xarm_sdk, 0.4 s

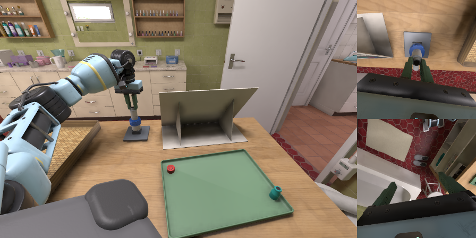R 354 -337 255, 0 0 -100, 0 100 0, 110. L 435 663 166, 1 0 -100, -65 76 -1, 19. Base. Head 48 32. Camera 186 66 478, 57 63 -53, 74 -67 0
right.set_servo_cartesian([354.5, -336.7, 254.5, 180.0, 0.1, -180.0])
right.set_gripper_position(850)
left.set_servo_cartesian([435.0, 663.4, 165.8, -179.4, 0.5, -139.8])
left.set_gripper_position(150)
base.move(0.0, 0.0, 0.0)
head.move(47.9, 32.0)

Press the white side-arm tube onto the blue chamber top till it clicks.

right.set_servo_cartesian([354.9, -336.3, 254.4, 180.0, 0.1, -180.0])
left.set_servo_cartesian([435.2, 663.3, 154.6, -179.4, 0.5, -139.8])
left.set_gripper_position(1)
base.move(-0.1, 0.0, 0.0)
head.move(47.8, 32.0)
